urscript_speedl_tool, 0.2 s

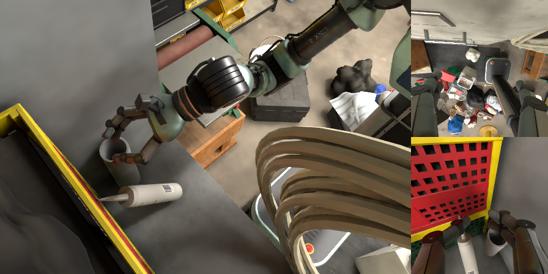R -136 526 251, -82 51 -28, -35 -4 94, 31, tips 0 -25 146, 12 23 147, -12 23 147. L 565 462 -83, 1 100 0, -67 1 74, 126, tips 0 75 145, 12 -74 147, -12 -74 147. Camera 1675, 5 89 46, 100 -6 0

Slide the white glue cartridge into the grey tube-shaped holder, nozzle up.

speedl(in_tool([-0.164, -0.097, 0.081, 0.42, -0.46, -0.19]), a=5) # right
rq_move(187) # right
set_thumb([0.000, 0.000, 0.000]) # right
set_index([0.000, 0.000, 0.000]) # right
set_middle([0.000, 0.000, 0.000]) # right
speedl(in_tool([0.000, 0.000, 0.000, 0.00, 0.00, 0.00]), a=5) # left
rq_move(0) # left
set_thumb([0.000, 0.000, 0.000]) # left
set_index([0.000, 0.000, 0.000]) # left
set_middle([0.000, 0.000, 0.000]) # left
